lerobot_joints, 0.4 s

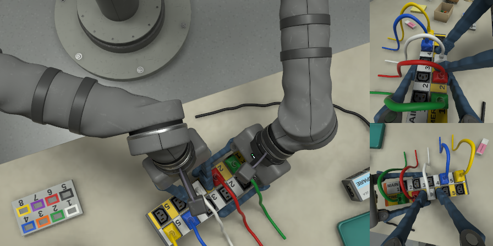R joints 71 9 -83 62 76 -77 65, 716 -6 67, 41 9 -91, 22 -98 0, 28. L joints 61 9 -59 32 116 -65 117, 734 25 31, 22 -68 -70, -97 -19 -12, 76. Camera 690 -20 854, -12 5 -99, 38 93 0
{"right_j1.pos": 70.6, "right_j2.pos": 9.5, "right_j3.pos": -83.1, "right_j4.pos": 61.6, "right_j5.pos": 75.9, "right_j6.pos": -76.8, "right_j7.pos": 65.4, "right_grip.pos": 22, "left_j1.pos": 60.7, "left_j2.pos": 9.5, "left_j3.pos": -59.2, "left_j4.pos": 32.4, "left_j5.pos": 115.8, "left_j6.pos": -65.4, "left_j7.pos": 116.6, "left_grip.pos": 61}

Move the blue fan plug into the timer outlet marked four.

{"right_j1.pos": 71.4, "right_j2.pos": 13.9, "right_j3.pos": -83.1, "right_j4.pos": 71.1, "right_j5.pos": 77.1, "right_j6.pos": -81.3, "right_j7.pos": 71.1, "right_grip.pos": 22, "left_j1.pos": 59.2, "left_j2.pos": 9.8, "left_j3.pos": -59.6, "left_j4.pos": 33.4, "left_j5.pos": 114.2, "left_j6.pos": -62.9, "left_j7.pos": 115.3, "left_grip.pos": 54}
